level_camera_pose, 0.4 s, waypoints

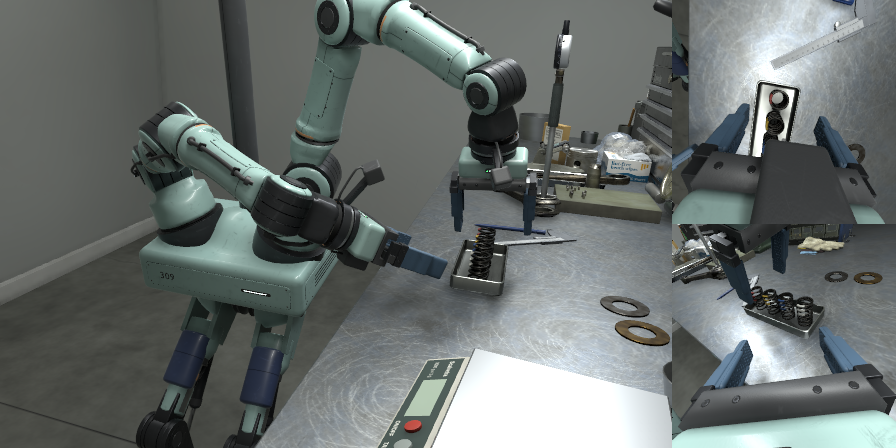R 130 293 762, 86 39 33, 36 0 -93, 94. L 257 265 838, 18 95 27, 94 -9 -33, 94. Camera 337, 1 31 95, 100 -4 0
R533573440586539533536500407094 L564566460518595527594491467094

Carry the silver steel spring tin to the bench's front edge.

L565580465511594532594500467094
